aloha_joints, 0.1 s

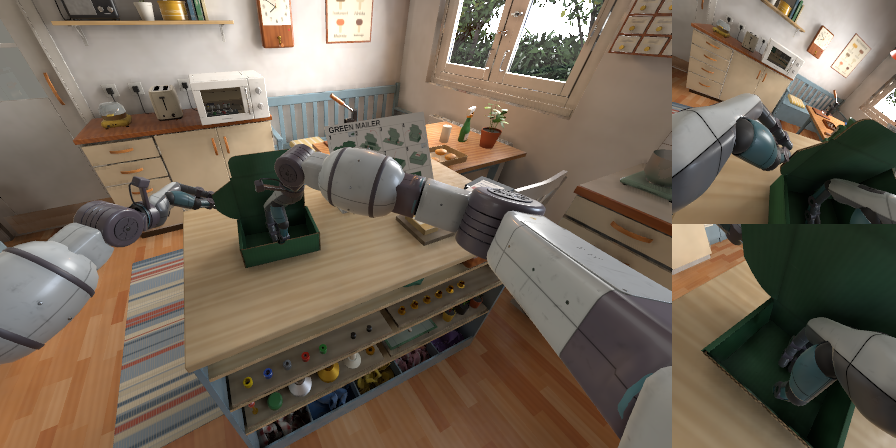R joints 96 31 -74 80 70 -72 35, 830 -66 29, -33 7 -94, 92 26 -30, 29, tips 22 32 153, 30 82 155, 6 81 154. L joints 77 40 -51 90 58 -33 76, 912 91 144, 22 -86 -47, -97 -25 0, 0, tips 20 -51 152, 30 -66 155, 6 -64 154. Torso joints 460. Base. Head -19 38. Camera 205 -28 552, 75 -26 -61, -33 -95 0
[1.341, 0.699, -0.887, 1.567, 1.004, -0.568, 1.328, 0.00, 0.020, -0.051, 0.152, 0.030, -0.066, 0.155, 0.006, -0.064, 0.154, 1.684, 0.541, -1.293, 1.397, 1.216, -1.263, 0.611, 0.24, 0.022, 0.032, 0.153, 0.030, 0.082, 0.155, 0.006, 0.081, 0.154, 0.460, 0.000, 0.000, 0.000, -0.332, 0.661]

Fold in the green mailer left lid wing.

[1.353, 0.703, -0.903, 1.558, 1.066, -0.556, 1.270, 0.00, 0.021, -0.046, 0.152, 0.030, -0.071, 0.155, 0.006, -0.069, 0.154, 1.676, 0.535, -1.296, 1.375, 1.233, -1.268, 0.597, 0.31, 0.022, 0.032, 0.154, 0.030, 0.085, 0.155, 0.006, 0.093, 0.158, 0.460, 0.000, 0.000, 0.000, -0.330, 0.661]
